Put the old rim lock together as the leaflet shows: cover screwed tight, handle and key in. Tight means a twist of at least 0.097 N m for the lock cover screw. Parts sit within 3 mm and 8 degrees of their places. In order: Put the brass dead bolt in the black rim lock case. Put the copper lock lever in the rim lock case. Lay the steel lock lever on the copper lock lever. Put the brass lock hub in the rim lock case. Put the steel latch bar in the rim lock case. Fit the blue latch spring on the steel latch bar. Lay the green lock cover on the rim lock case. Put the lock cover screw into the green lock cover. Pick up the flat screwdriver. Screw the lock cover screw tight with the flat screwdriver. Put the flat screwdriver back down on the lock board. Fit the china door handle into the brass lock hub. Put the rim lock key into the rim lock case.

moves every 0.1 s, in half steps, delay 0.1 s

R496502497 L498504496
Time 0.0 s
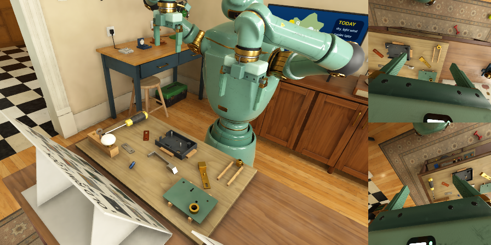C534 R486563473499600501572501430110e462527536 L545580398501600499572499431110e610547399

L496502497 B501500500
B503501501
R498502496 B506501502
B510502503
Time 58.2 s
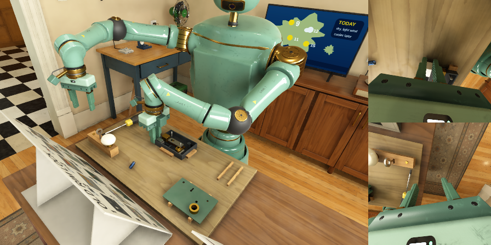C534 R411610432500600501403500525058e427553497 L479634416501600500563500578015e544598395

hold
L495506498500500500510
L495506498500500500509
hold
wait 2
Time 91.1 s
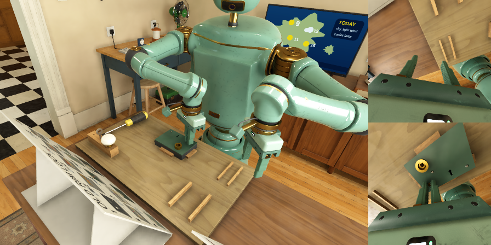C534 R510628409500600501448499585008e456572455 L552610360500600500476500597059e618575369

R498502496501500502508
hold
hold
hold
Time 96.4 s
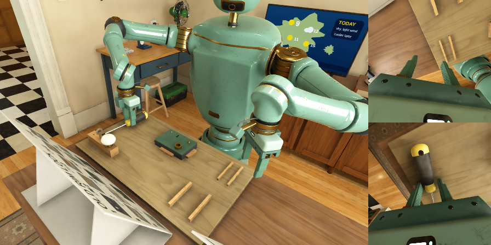C534 R449634444500600501569501428039e425555504 L552610360500600500476500597059e618575369

R496506497
hold
R498504496500500500461
hold
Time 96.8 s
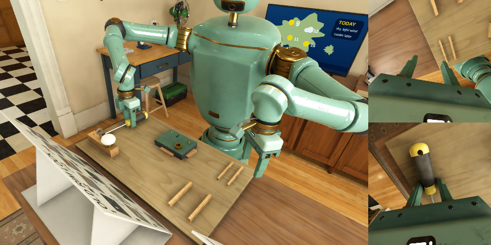C534 R449635444500600501569501428039e425555504 L552610360500600500476500597059e618575369

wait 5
R496502497
hold
R496502497
hold
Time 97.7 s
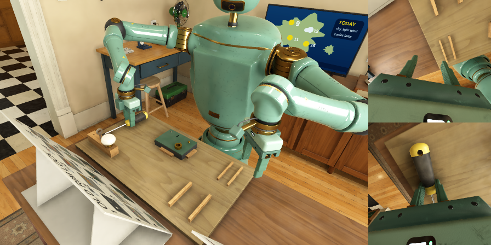C534 R449635444500600501569501428026e425555504 L552610360500600500476500597059e618575369

hold
R498492496 L494500501503490501500
R498478496 L487494505505478504500
R497458499 L479488511506462506500
R500440496501502497500 L475484516509446509500
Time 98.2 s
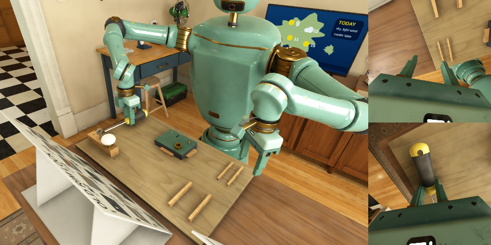C534 R449629444500600501569500428026e425553505 L549608362497600502460497592059e617574369

R512428484496516493500 L468478521512432509500
R529424469489532488500 L463474524515424510500
R547434452484548479500 L461472525516422509500
R561448440479562470500 L461472525521420509500
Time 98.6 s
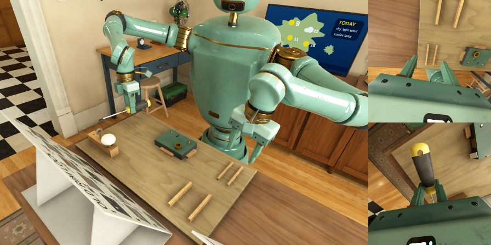C534 R454615439506600494555492417026e426549506 L543603367488599507423486563059e616571368

R564456434480568463500 L460474524524422507500
R566456433480570459500 L461472525526422506500
R566456433484568454500e497512506 L461470525526422506500
R564456434487564450500e498512501 L461472525530422505500
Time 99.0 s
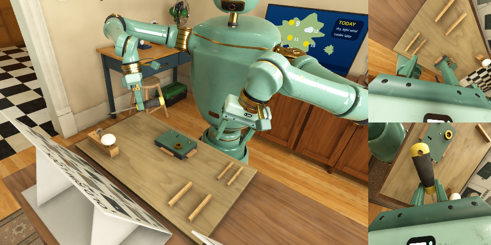C534 R470603424526592471496471405026e425553503 L534595374475596514403475498059e614565368

R560458438491556453500e499510498 L461472525531426504500
R552464445494550455500e499508498 L461472525534426500500
R543470454494540460500 L463472524536426499500
R535476463496530468500 L463472524538428500500
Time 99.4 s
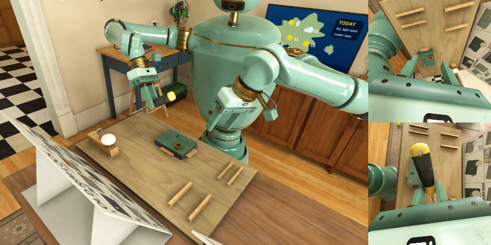C534 R481596414538581455455474414026e426555500 L527590380466592519418481447059e613562367

R523482472498520476500 L461470525540430499500
R516490480499514482500 L461470525542430498497
R507496487499508489500 L463472524543432495500
R502498492499504494500 L461470525546432496500
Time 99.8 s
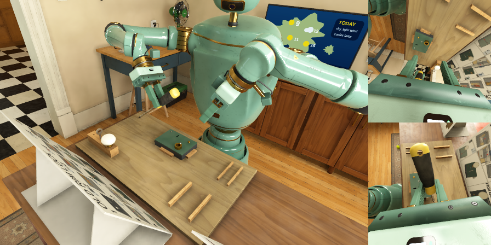C534 R486592409544574448440481422026e426558498 L520583386456586524458504410056e611558367

L461470525547432495500
L461470525551434493500
L463470524553436492500
L463470524552440490500
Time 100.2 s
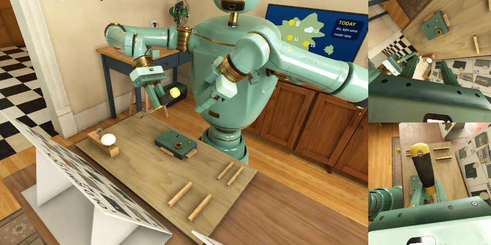C534 R486592408544573448439482423026e426559498 L511575393445578530513543411056e608553367

L465474523550446491500
L466478521545452492500
L467490520537462494500
L467502518528472497500
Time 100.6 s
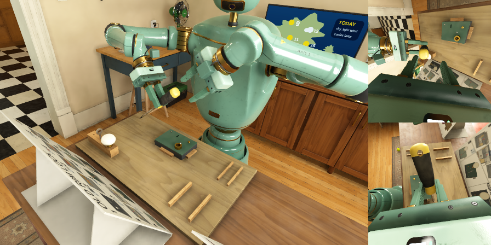C534 R486592408544573448439482423026e426559498 L505571398439572533542565437056e605551367

L473510512515486499500
L480514506506496499500
L489510501
L493506499
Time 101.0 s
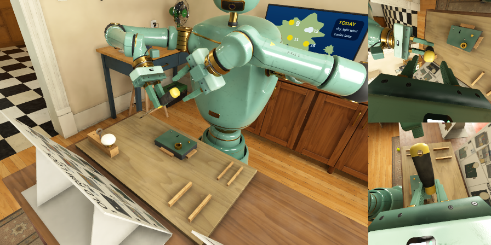C534 R486592408544573448439482423026e426559498 L500573401437570534549570448056e602551367

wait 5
L498500496
hold
hold
L498502496
hold
hold
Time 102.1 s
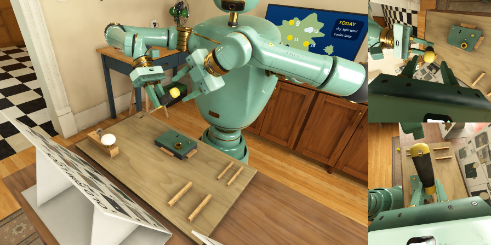C534 R486592408544573448439482423026e426559498 L500573401437569534549570448056e602551367

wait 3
L485516506500500500495
L473530512499500498491
L466536516
L466536516500500500497
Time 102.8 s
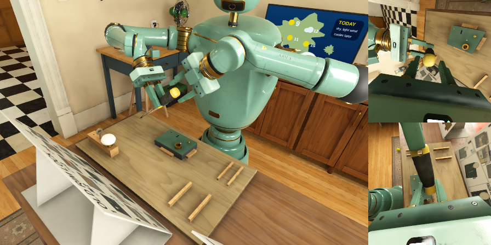C534 R486592408544573448439482423026e426559498 L496577403437570534549569447047e599551367

L469534514
L473532512
L475526509500498500500
L478522505
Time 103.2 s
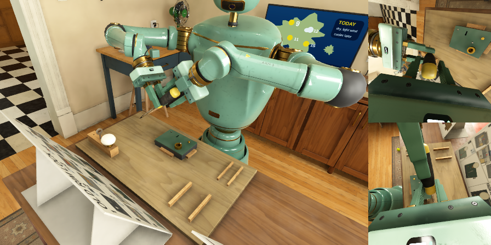C534 R486592408544573448439482423026e426559498 L490584407437570534549570448044e591554366

hold
L495506498
hold
L498502496500500500460
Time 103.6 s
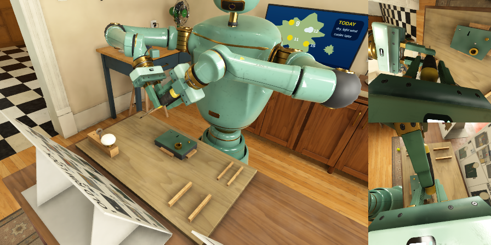C534 R486592408544573448439482423026e426559498 L488586408437570534549570448044e590555366

L498500496500500500460
L498502496500500500470
hold
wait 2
R497500495500500500520
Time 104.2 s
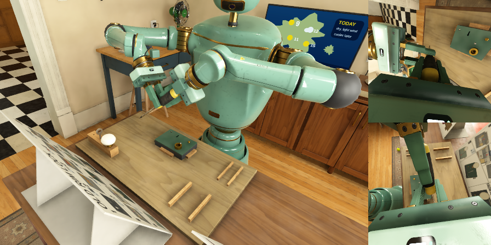C534 R486592408544573448439482423026e426559498 L488586408437570533549570448029e590555366

hold
R496502497 L496500497
hold
R496500500
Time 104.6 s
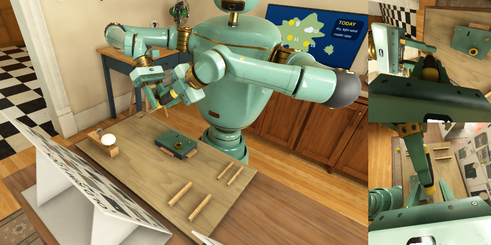C534 R486592408544573447439482423046e426559498 L488586408437570533549569448029e590555366

R494494501
R487482509
R477468521
R475466525
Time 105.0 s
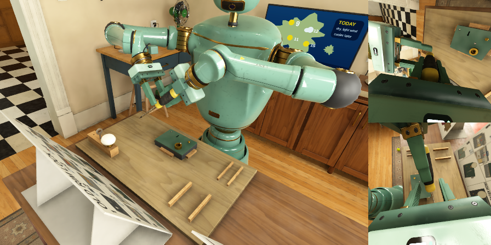C534 R484587411544573447439482423046e425557501 L488586408437570533549570448029e590555366

R480472518
R485482510 L497502495
R489488506
R493492504
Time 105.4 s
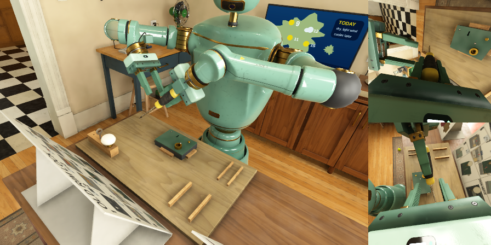C534 R480582415544573447439482423046e424556505 L488586408437570533549570448029e590555366

R496496500
R496500497
hold
hold
L501500497502496492500e512464505
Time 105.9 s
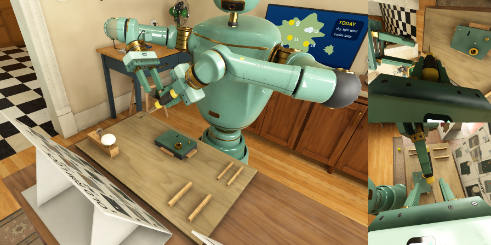C534 R480582415544573448439482423046e424555506 L488586408437570533549570448029e590555366

L507500496505488484500
L515500499506480474500
L522500499509470466500
L529498498509462457500
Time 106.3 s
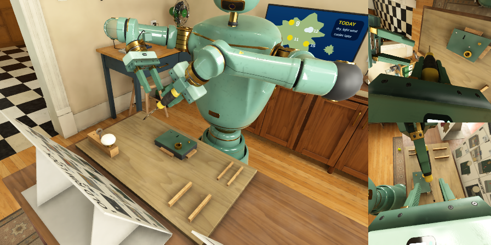C534 R480582415544573448439482423046e424555506 L491585408444577529565563457029e588546368

L533498498508456452500
L534496500506450452500
L534496500502448453500
L536494499499446455500
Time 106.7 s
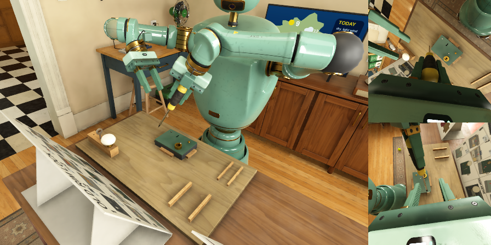C534 R480582415544573448439482423046e424555506 L498585408462591520590541483029e585534373

L536496499495446457500
L533498498494450463500
L529502498492454468500
L521512498491464475500
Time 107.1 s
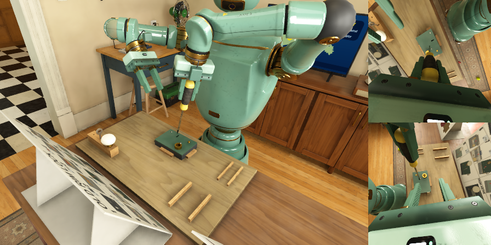C534 R480582415544573448439482423046e424555506 L507584408490599505597509524029e578517384

L512520498493476483500
L504520500495488491500
L499516498498496496500
hold
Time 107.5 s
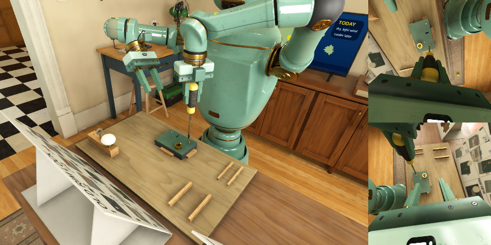C534 R480582415544573448439482423046e424555506 L510587408500600499592500539029e575515388

L497506499
hold
hold
hold
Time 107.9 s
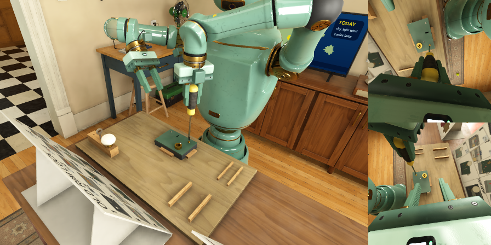C534 R480582415544573448439482423046e424555506 L510588408500600499592500539029e574515387

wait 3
L498504501
L499508503
L500510500
L499510498
L496510497
